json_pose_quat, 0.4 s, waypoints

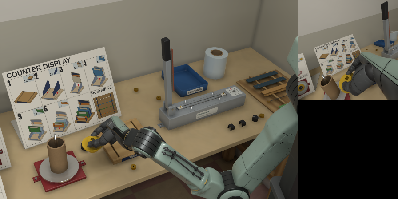R 258 595 186, 17 76 -63, 98 -21 1, 13, tips 19 34 149, 21 77 150, 8 54 76, -14 52 67. Camera -740 520 1101, 80 -8 -60, -7 -100 4
{"arm": {"position": [0.258, 0.595, 0.186], "rotation": [0.269, -0.702, -0.567, -0.338], "gripper": 0.013, "thumb": [0.019, 0.034, 0.149], "index": [0.021, 0.077, 0.150], "middle": [0.008, 0.054, 0.076], "ring": [-0.014, 0.052, 0.067]}}

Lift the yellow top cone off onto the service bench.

{"arm": {"position": [0.261, 0.562, 0.104], "rotation": [0.262, -0.716, -0.550, -0.341], "gripper": 0.000, "thumb": [0.021, 0.051, 0.144], "index": [0.023, 0.060, 0.145], "ring": [-0.013, 0.052, 0.067]}}
